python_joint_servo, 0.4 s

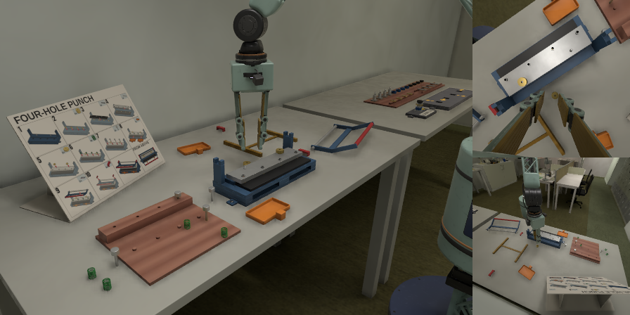R joints 59 36 108 0 37 -108, 408 -621 87, -1 2 -100, 76 -65 -2, 39. Torso joints 37. Base. Camera 1210 102 486, -66 -65 -39, -70 71 0
arm.servo_j([1.025, 0.635, 1.883, 0.004, 0.641, -1.886])
arm.gripper.move(0.039)
torso.move(0.037)
base.move(0.000, 0.000, 0.000)

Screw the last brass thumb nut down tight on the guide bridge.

arm.servo_j([1.024, 0.680, 1.879, -0.003, 0.579, -2.111])
